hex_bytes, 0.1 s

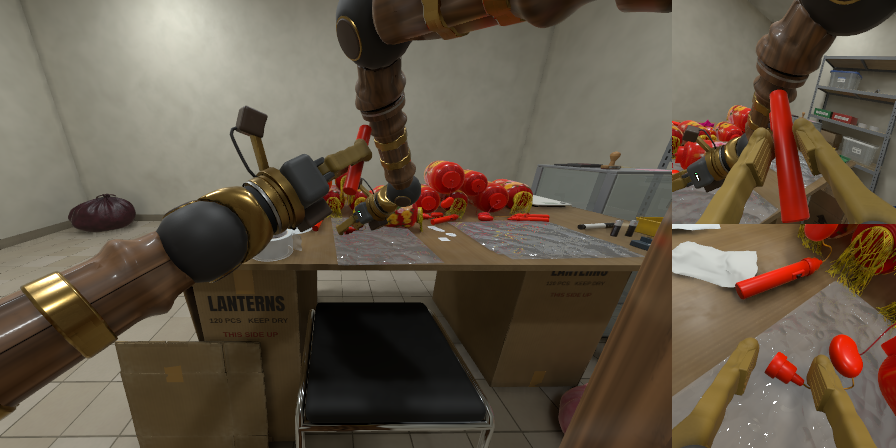R 41 215 619, -50 61 61, 77 0 64, 46. L 23 14 331, 67 -33 66, 49 -48 -73, 18. Head -46 18. Camera 240, 0 32 95, 100 -1 0

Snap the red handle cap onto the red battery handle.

89F7FC77D7E77FF8128A0800800800800800800EB2800800
